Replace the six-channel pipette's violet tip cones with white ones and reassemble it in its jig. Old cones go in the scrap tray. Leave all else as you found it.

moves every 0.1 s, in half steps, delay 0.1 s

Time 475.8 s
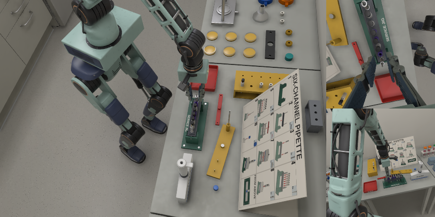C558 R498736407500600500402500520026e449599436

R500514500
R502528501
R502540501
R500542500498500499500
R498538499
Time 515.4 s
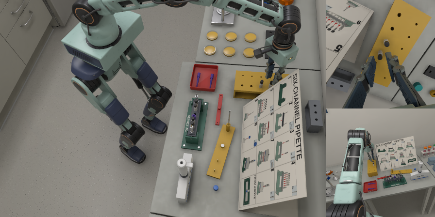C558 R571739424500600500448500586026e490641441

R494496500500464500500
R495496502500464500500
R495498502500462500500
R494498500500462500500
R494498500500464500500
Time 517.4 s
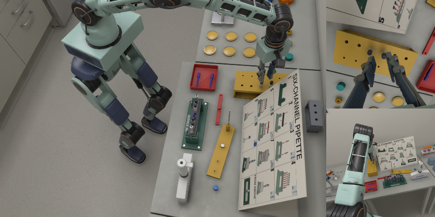C558 R565738425500600500407500462026e484635433

R493500502500464500500
R494500500500466500500
R496502500500470500500e494504487
R497502501500476500500
R496500499500484500500
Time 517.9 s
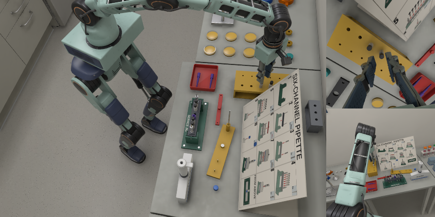C558 R564738426500600500424500435026e482635430

R497500501500492500500
hold
R502500501
hold
R500500500
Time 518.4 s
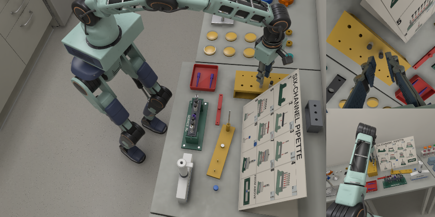C558 R563738426500600500428500431026e482635430

R500502500
R498514499
R498530499
R498542499
R497548501
R499544502
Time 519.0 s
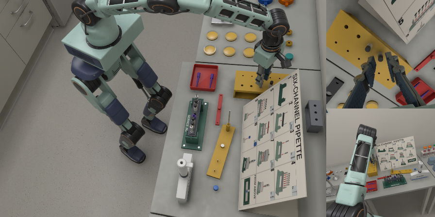C558 R563744426500600500427500431026e483638429

R500530500
R501516498
hold
hold
R500498500500500500483
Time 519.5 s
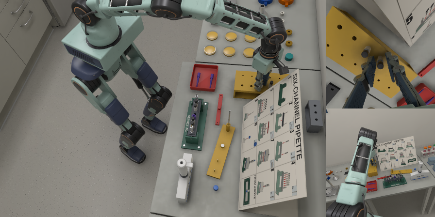C558 R563751426500600500428500431026e484642429

hold
hold
hold
hold
hold
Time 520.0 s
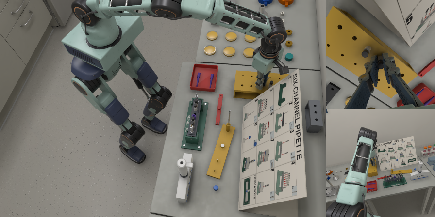C558 R563751426500600500428500431012e484641429

R500500500500500500496
hold
hold
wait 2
R500480500
R500460500
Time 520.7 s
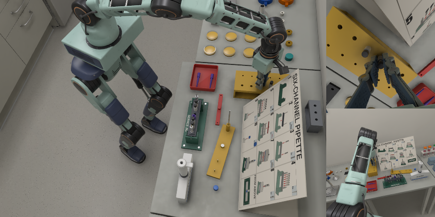C558 R563750426500600500428500431012e484641429

R498442499
R496436499
R487428495500506500500e477458498
R474426490500512500500e464448493
R446430479500522500500e449434489
